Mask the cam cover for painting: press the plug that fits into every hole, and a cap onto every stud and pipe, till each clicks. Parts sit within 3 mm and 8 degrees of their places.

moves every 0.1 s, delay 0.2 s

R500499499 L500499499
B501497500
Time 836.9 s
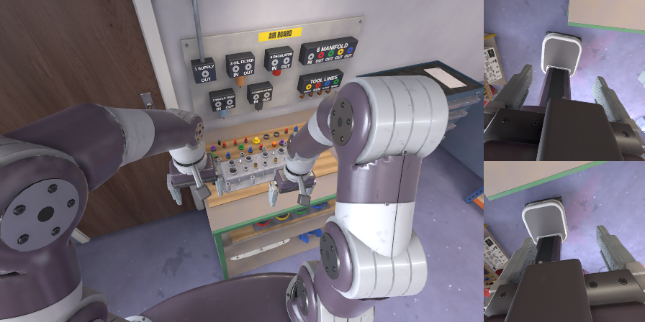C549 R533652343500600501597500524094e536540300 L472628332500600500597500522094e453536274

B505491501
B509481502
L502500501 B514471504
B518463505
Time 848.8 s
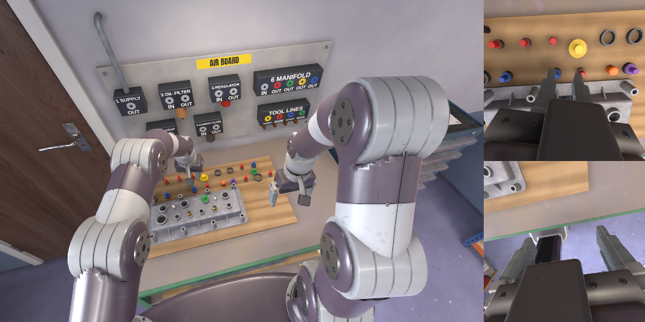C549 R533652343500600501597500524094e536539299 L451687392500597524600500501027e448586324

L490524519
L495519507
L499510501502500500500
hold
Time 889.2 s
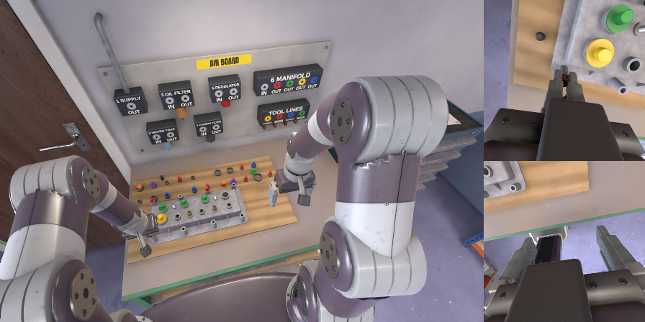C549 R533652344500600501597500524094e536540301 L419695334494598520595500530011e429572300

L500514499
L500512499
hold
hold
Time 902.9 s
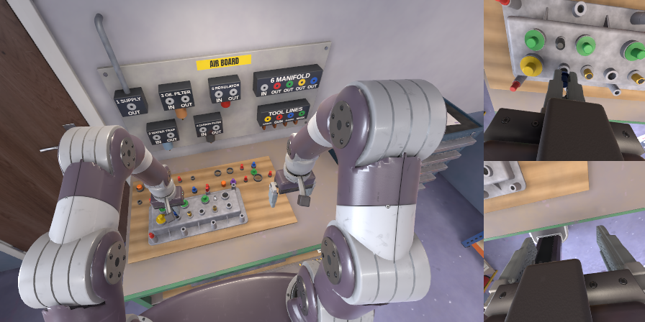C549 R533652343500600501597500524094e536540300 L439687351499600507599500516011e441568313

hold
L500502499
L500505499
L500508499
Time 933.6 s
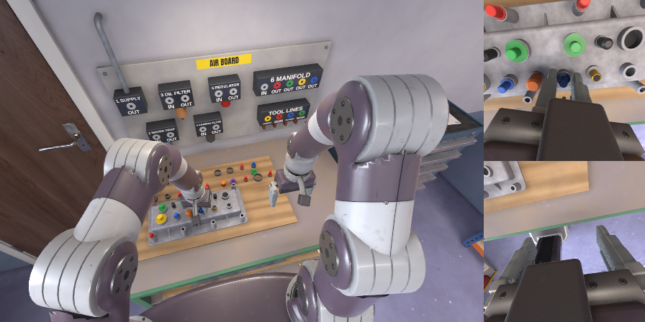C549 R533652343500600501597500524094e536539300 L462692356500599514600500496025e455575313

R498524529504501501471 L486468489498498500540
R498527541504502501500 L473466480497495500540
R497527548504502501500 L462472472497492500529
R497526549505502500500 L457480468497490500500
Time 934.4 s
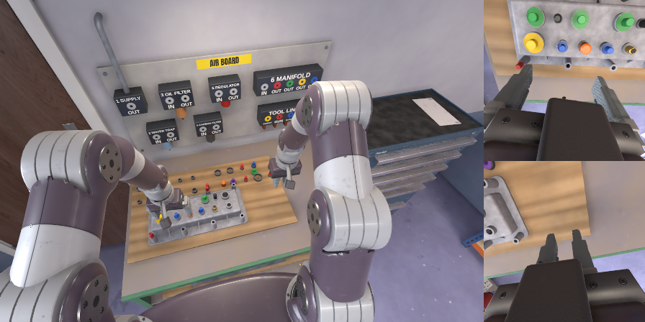C549 R531671373498600508598500520026e535556326 L440674341499600509599500513094e444558300

R498527550506502500500 L453497464497483500500
R498528549505502500500 L453498464496482500500
R497530546505502501500 L454499466496483499500
R498531539505501501500 L458500469497484499500
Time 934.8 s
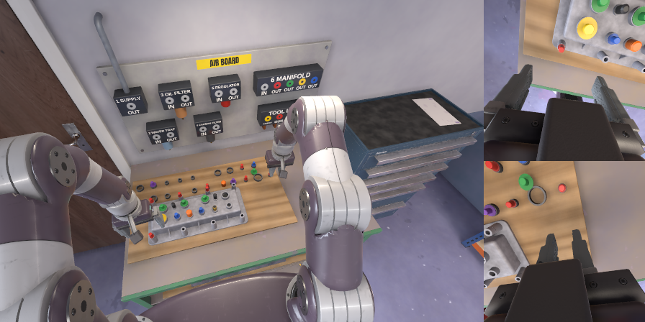C549 R530683394498599514599500517026e535571338 L420673327499600505594499535094e433554292

R499527526505501500500 L467501475497487500500
R500520512504501500500 L478501482498491500500
R500511504 L489500490
R500503501 L497500496499498501500
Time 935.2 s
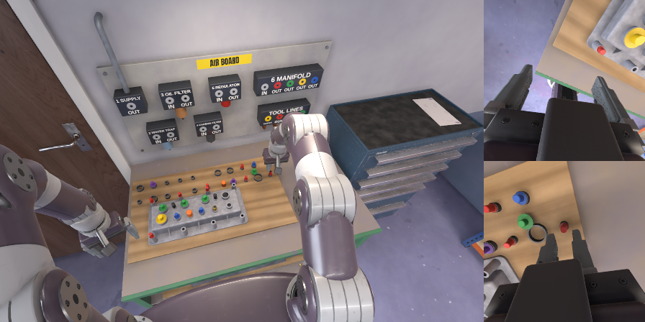C549 R530695408497598519599500515026e535589347 L405673316500600501585499553094e423554286

hold
L500499499
hold
hold
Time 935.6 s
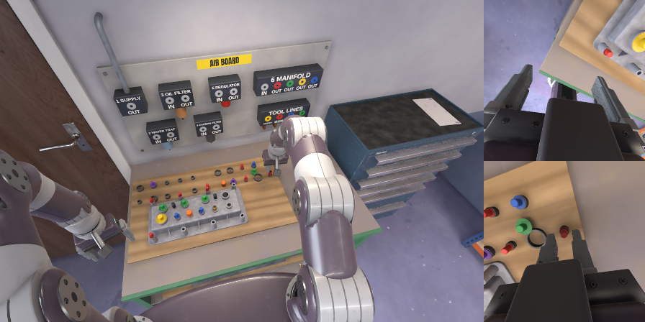C549 R529697409497598520599500515026e534591348 L403673315500600500583500555094e421554286

R500498498
hold
R500498499
hold
hold
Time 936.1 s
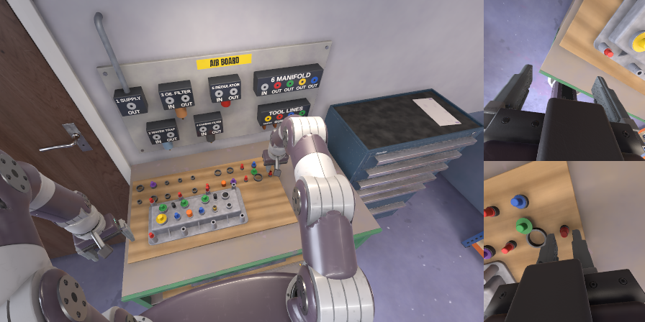C549 R529697408497598520599500515026e534591347 L403673315500600500583500555094e422554286

R500501501
R499504503
R499510502
R500515500
R500515499
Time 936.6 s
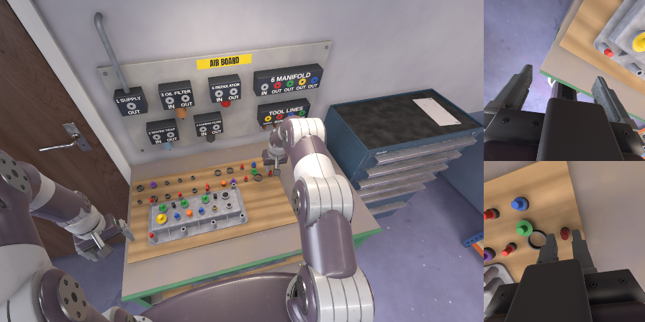C549 R529698410497598521599500515026e534592348 L403673315500600500583500555094e422554286

R500512499
R500506499
hold
hold
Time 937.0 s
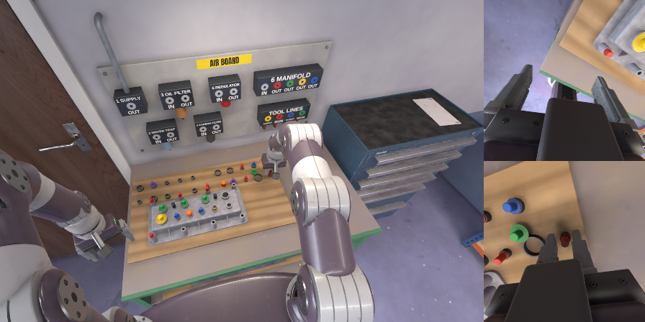C549 R529704409497598520599500515026e534597349 L403673314500600500583500555094e422554286

R501499499500500500475
hold
hold
hold
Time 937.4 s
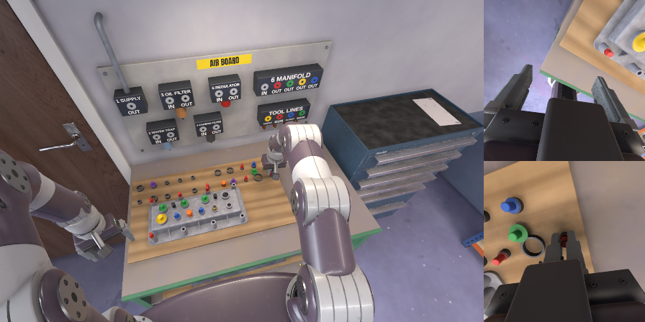C549 R529704409497598520599500515011e534598349 L403673314500600500583500555094e422554286

R500498499
R499489499
R498479496
R492471485500499500500
R485470472500498500500
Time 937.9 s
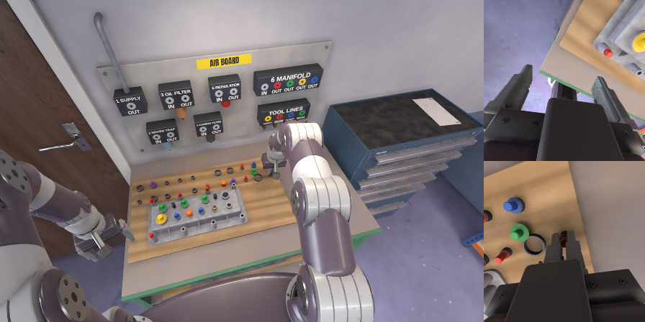C549 R529702409497598521599500515011e534597349 L403673314500600500583500555094e422554286

R479476461500497500500
R475483456499496500500
R474489454499495500500
R474493454499494500500
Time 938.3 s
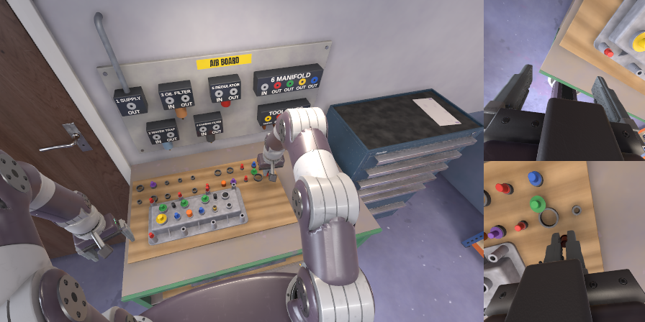C549 R522691397497598522598499518011e531582343 L403673315500600500583500555094e422554286

R474495453499493501500
R474496453499493501500
R473497452499492500500
R474498453499491500500
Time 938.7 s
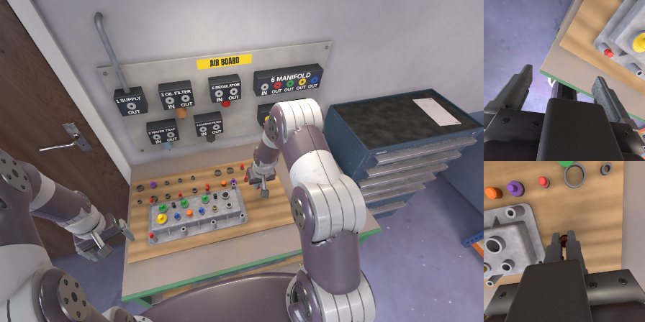C549 R513689381495598521597500525011e524572335 L403673315500600500583500555094e422554286

R475500455499491500500
R477501459499492500500
R482503470500494500500
R488505482500496500500
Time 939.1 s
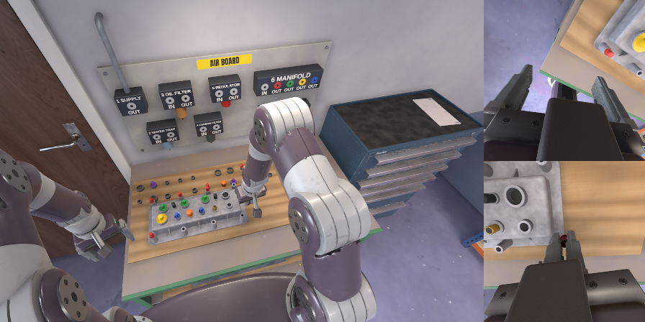C549 R503688362492598520593500537011e517566328 L403673315500600500583500555094e422554287

R494504492
Re507509480
Re509508480
Re509508480
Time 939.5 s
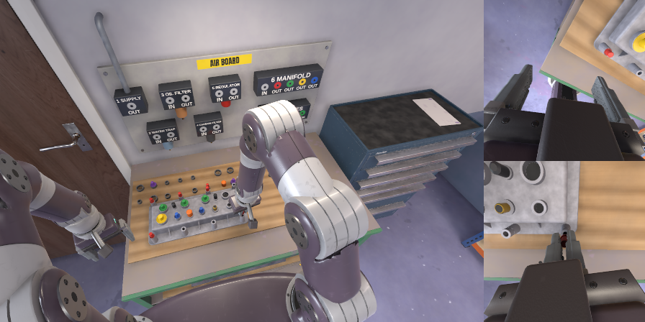C549 R498690354491598519591500542011e512566326 L403673315500600500583500555094e422554286

hold
hold
R501503500
R501507500
R501509500
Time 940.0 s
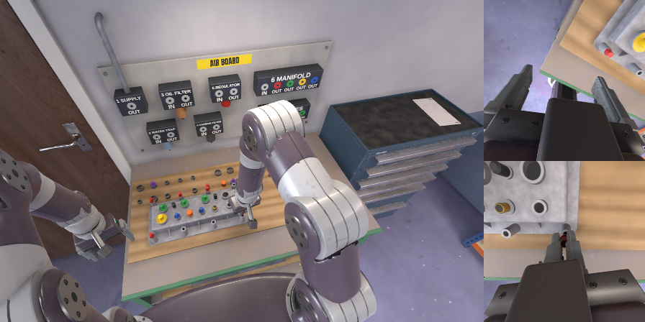C549 R498690354491598519591500542011e512567326 L403673315500600500583500555094e422554286

R501509500
R501510499
R501512499
R501514499
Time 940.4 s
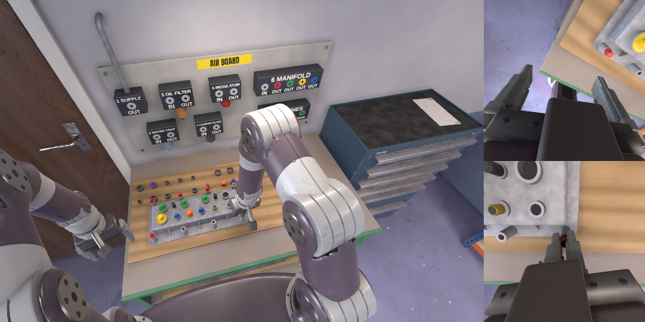C549 R498693354491598519591500542011e511570327 L403673315500600500583500555094e422554286

R501517499
R501515499
hold
hold
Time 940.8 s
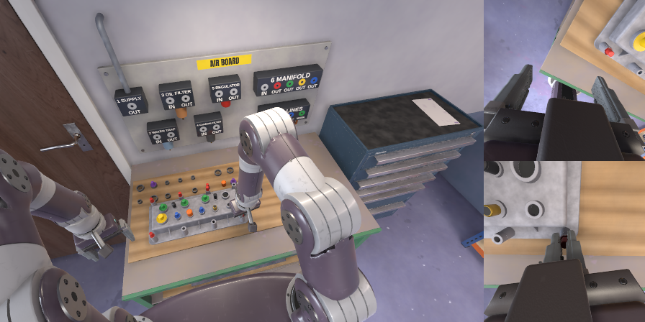C549 R498697355491598520591500542012e510573330 L403673315500600500583500555094e422554288

R501505499
R501500499
R501498499
hold
hold
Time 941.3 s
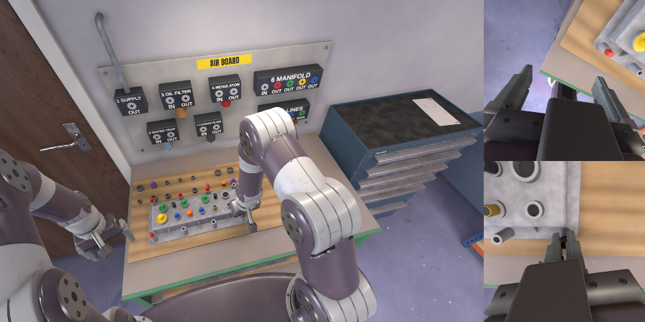C549 R498696354491598520591500542011e511572329 L403673315500600500583500555094e422554287

hold
hold
R501498499500500500514
hold
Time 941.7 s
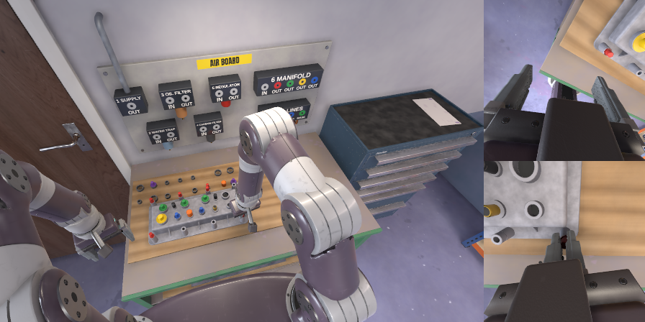C549 R498696354491598519591500542011e511572329 L403673315500600500583500555094e422554286

hold
hold
R501498500
R501488501
R502479506500499500500
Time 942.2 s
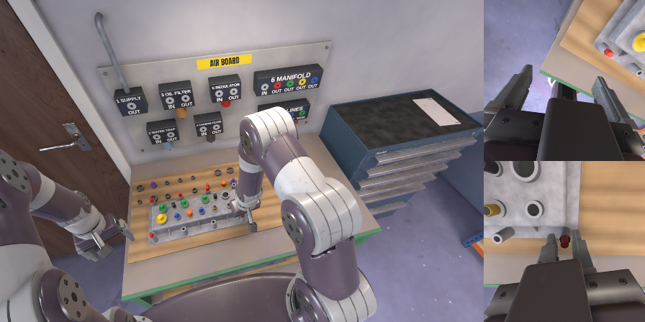C549 R498696354491598519591500542025e511572329 L403673315500600500583500555094e422554286

R506480524500500500500
R511488542500501500500
R513495554500501500500
R514499555500501500500
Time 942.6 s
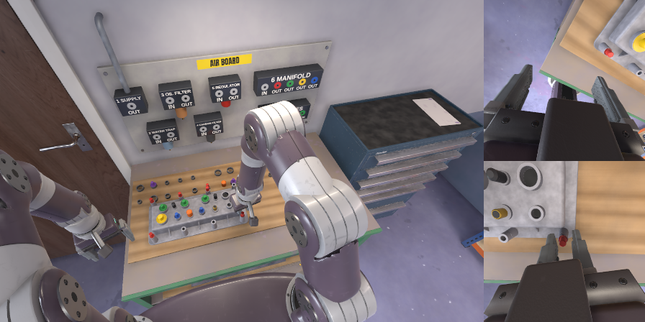C549 R499690358491598519590500543025e513567328 L403673315500600500583500555094e422554287

R515501555
R515502556501500500500
R514504555501499500500
R513507555501499500500
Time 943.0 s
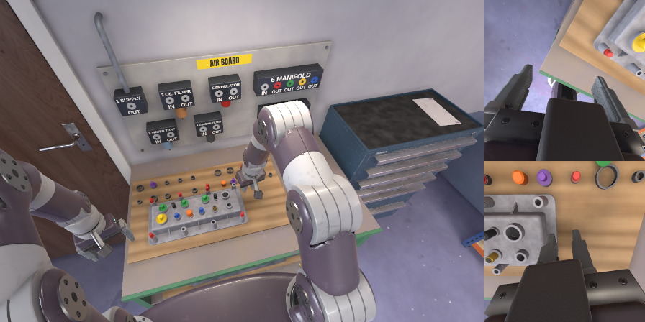C549 R504689381492598518591500541025e520573335 L403673315500600500583500555094e422554286

R513511552501498500500
R512515547501497500500
R508518531501497500500
R505518515501497500500
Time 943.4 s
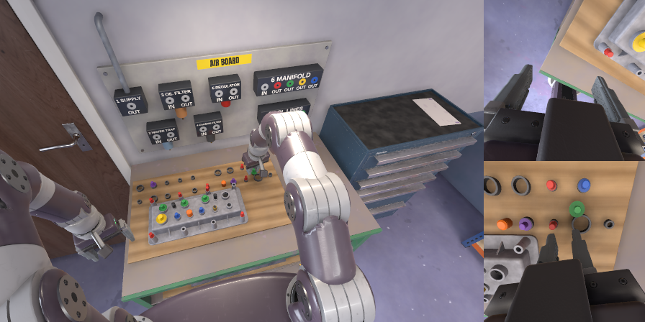C549 R509692404491598518590500543025e524587345 L403673315500600500583500555094e422554286

R502511504
hold
hold
hold
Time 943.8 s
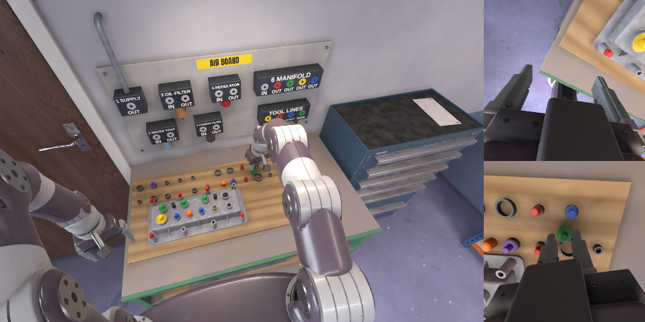C549 R511698412490598517588500547025e526599348 L403673314500600500583500555094e422554286

hold
hold
R499506498
R499512498
R499514498
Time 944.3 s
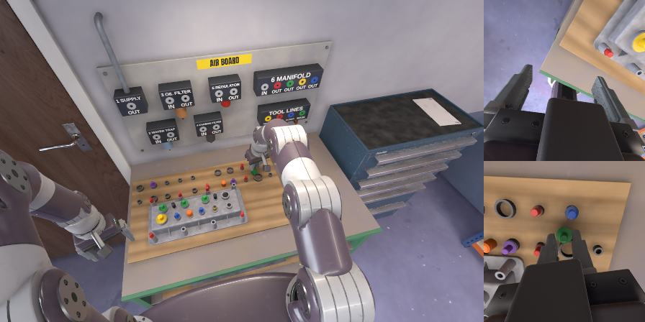C549 R511699413490598518588500547025e526599348 L403673314500600500583500555094e422554286

R500512499501500500500
R500507499
hold
hold
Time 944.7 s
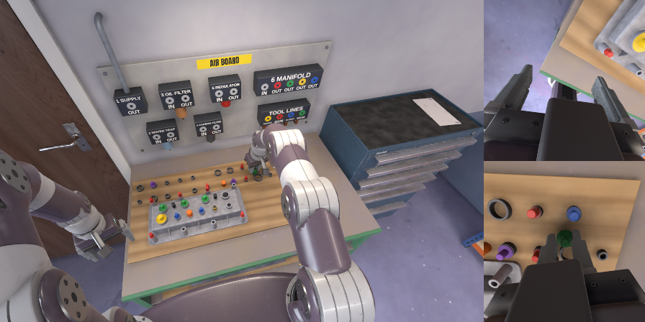C549 R510704412491598518588500547025e526603349 L403673314500600500583500555094e422554286

R500499499500500500475
hold
hold
R501499499
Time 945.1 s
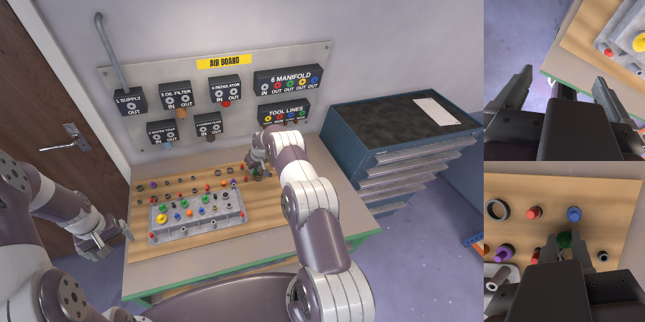C549 R510705412491598519588500547012e526604349 L403673314500600500583500555094e422554286

R501498499
R501489498500501500500
R499479497
R493468491500502500500
R487463482500503500500
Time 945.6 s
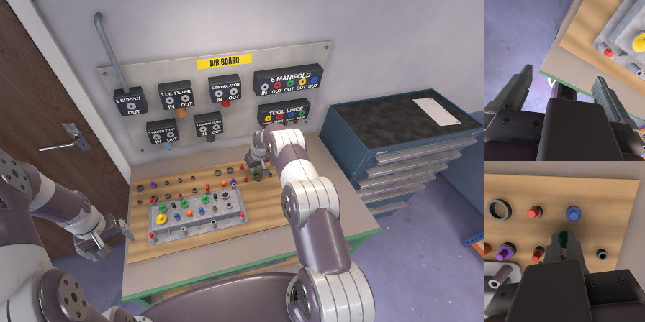C549 R510702412491598519589500546012e526602349 L403673314500600500583500555094e422554286

R480466472
R474474465
R470483461
R469489460499499500500
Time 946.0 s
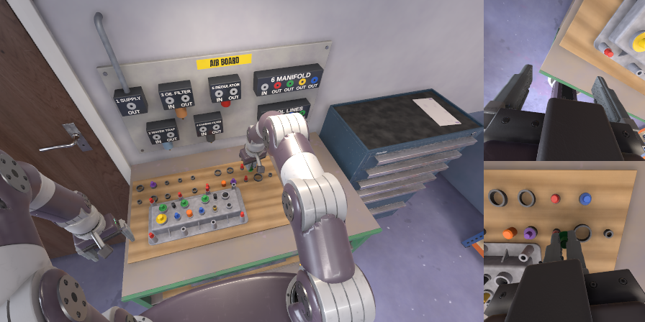C549 R505690406491598520590499543012e522587344 L403673314500600500583500555094e422554286

R469493459499498500500
R469495458499497500500
R470497460
R473500464499498500500
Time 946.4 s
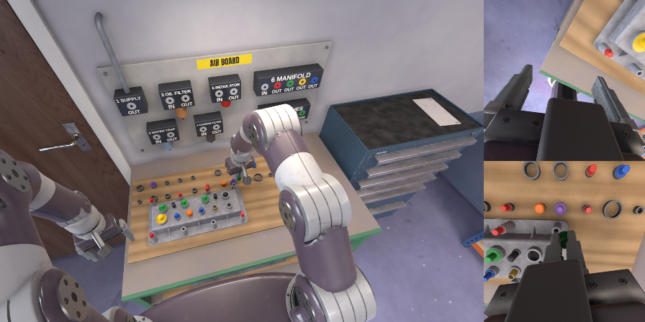C549 R493685390491598519589499545012e515576336 L403673315500600500583500555094e422554286

R482503475
R490505485500499501500
R496504493
R499502497
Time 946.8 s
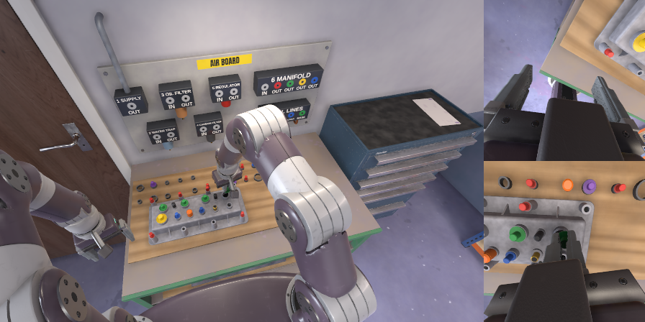C549 R482685376491598518588499547012e508572330 L403673315500600500583500555094e422554287

hold
hold
R500502499
R499506499
R499508499
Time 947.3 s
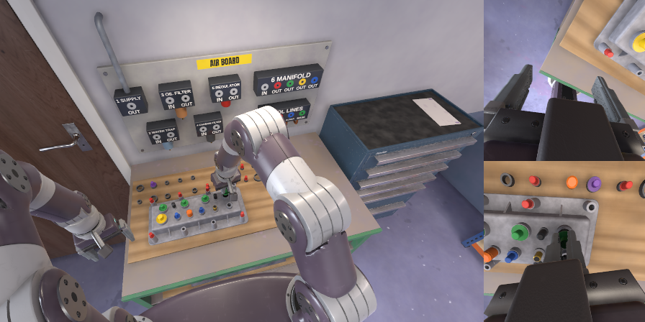C549 R481686374490598519588500547012e507572329 L403673315500600500583500555094e422554286

R500508500
R501509500
R501511499
R501514499
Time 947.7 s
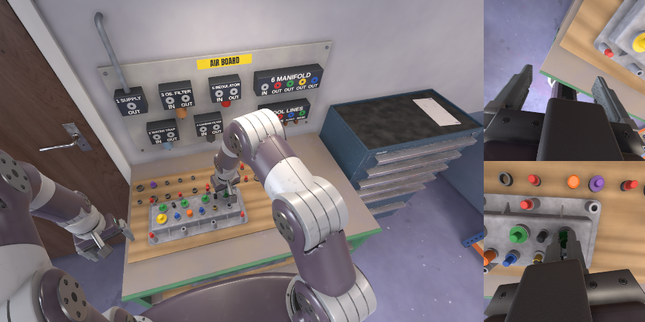C549 R480689374490598519588500547012e506575330 L403673315500600500583500555094e422554286

R501516499
R501516499
hold
hold
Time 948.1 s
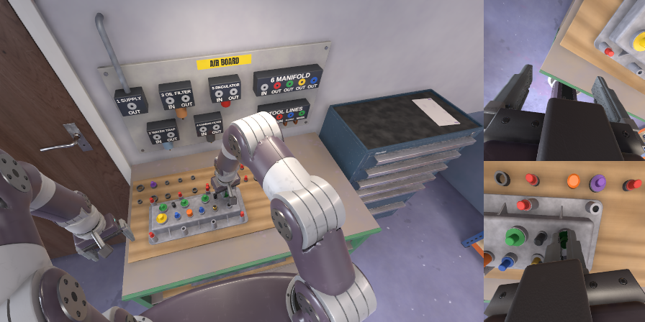C549 R480692375490598519588500547012e505577332 L403673315500600500583500555094e421554288

L500500502
R501510499
R501505499
R500499499
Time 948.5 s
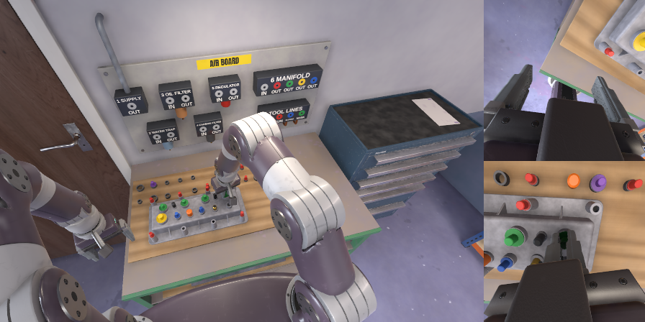C549 R480692375490598520588500547012e505577332 L403673315500600500583500555094e421554288

R500498499
hold
hold
hold
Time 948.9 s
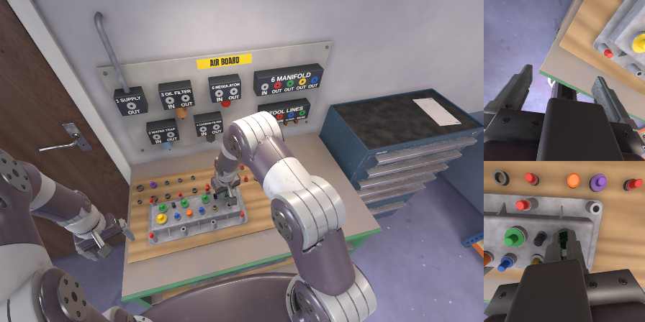C549 R480692374490598519588500547012e505577331 L403673315500600500583500555094e422554286

hold
R500498499500500500515
hold
hold
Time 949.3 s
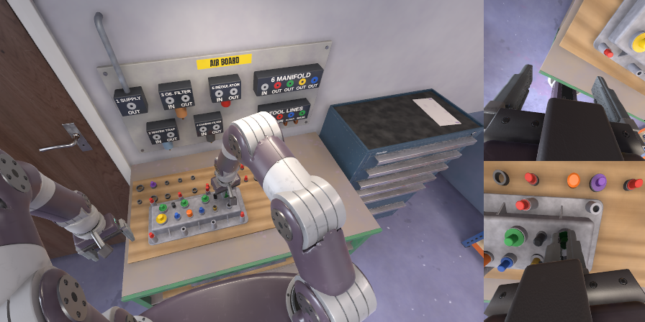C549 R480692374490598519588500547012e505577331 L403673315500600500583500555094e422554286

hold
R502498500
R503489503
R505481509500502500500
R511484526501505500500
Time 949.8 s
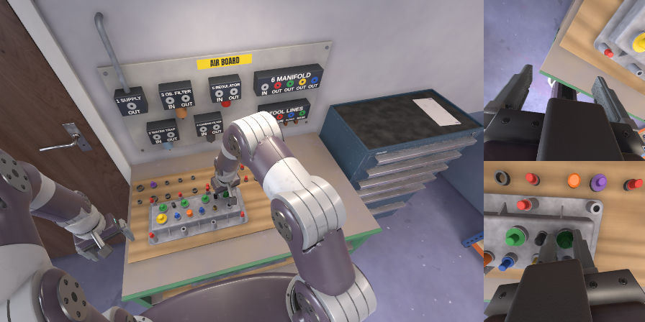C549 R480691374490598519588500547027e505576331 L403673315500600500583500555094e422554286

R517492543502508501500
R521498553502509501500
R522501555502509501500
R522504554502509500500
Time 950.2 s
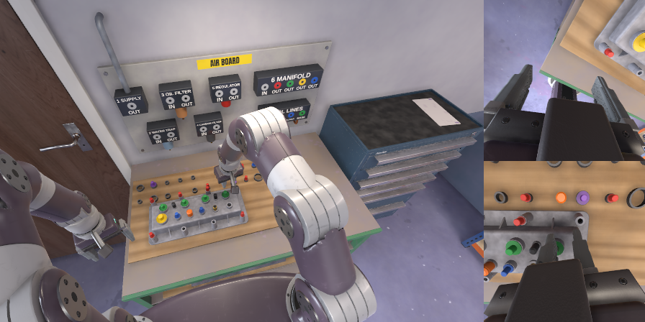C549 R484686385491597520591500542027e509576334 L403673315500600500583500555094e422554287

R522508552503508500500
R520515548503507500500
R517522542503505501500
R511524527503503501500
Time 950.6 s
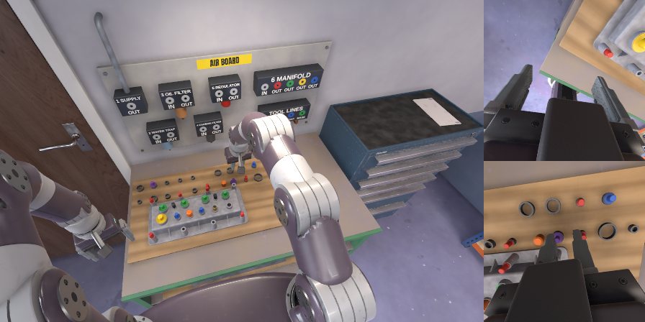C549 R491687404493597523595500531027e515588342 L403673315500600500583500555094e422554286

R505521512
R501512502
hold
hold
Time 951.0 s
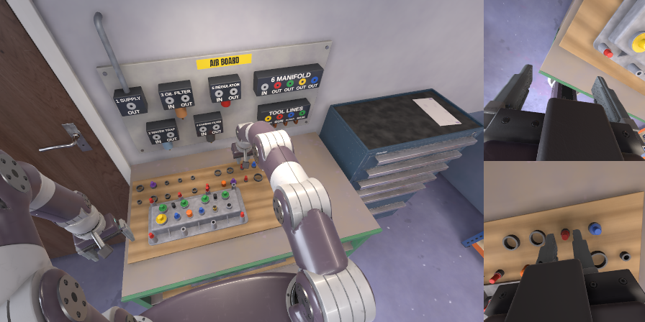C549 R497696419493596526597500525027e518604347 L403673314500600500583500555094e422554286

hold
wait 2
R501500499
hold
hold
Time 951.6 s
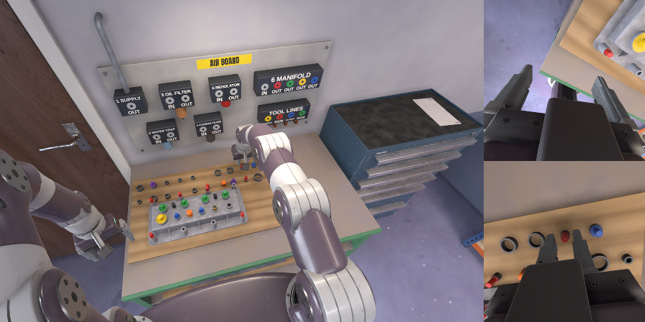C549 R497698419493596526597500525027e518605348 L403673315500600500583500555094e422554286

hold
R500506498
R499512498
R500514498
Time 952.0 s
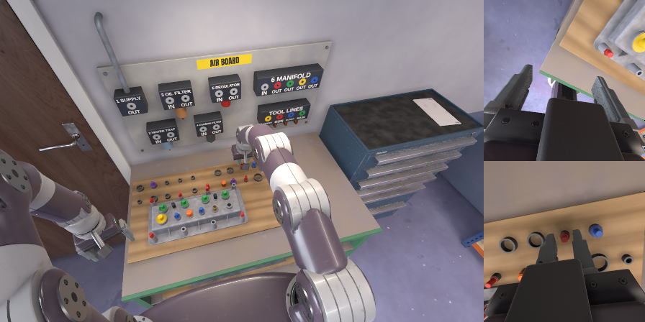C549 R497698419493596527597500525027e518605348 L403673315500600500583500555094e422554286

R500512499
R501507499
hold
hold
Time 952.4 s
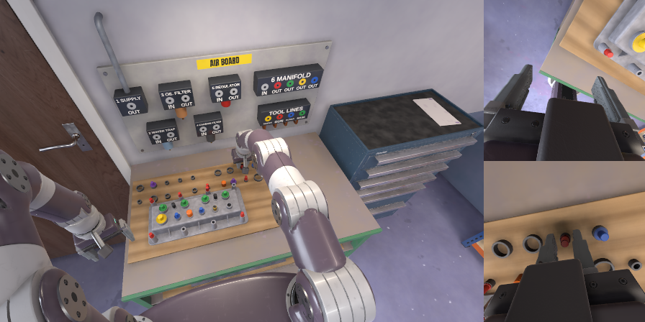C549 R497704419493596526597500525027e517610348 L403673315500600500583500555094e422554286

R500499499500500500473
R500499499
hold
hold
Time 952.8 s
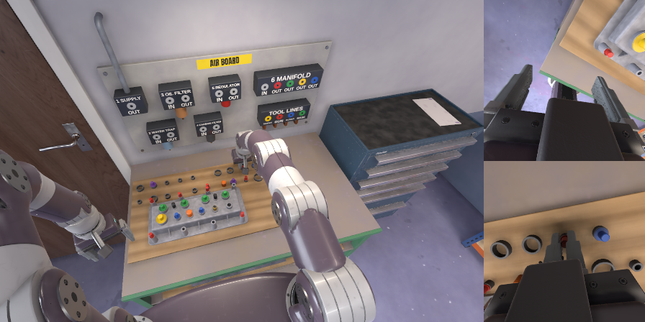C549 R497705419493596526597500525011e517610348 L403673315500600500583500555094e422554286

R501497499
R501488499501501500500
R500477496
R496468485
R493463472
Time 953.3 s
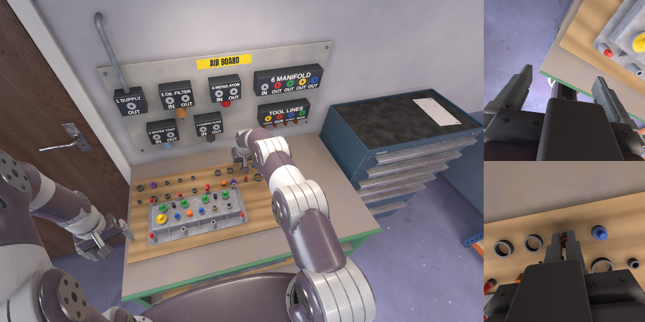C549 R497702419493596527597500524011e517608348 L403673314500600500583500555094e422554286

R490471459
R487482451499499500500
R486493449498498500500
R487498452498497500500
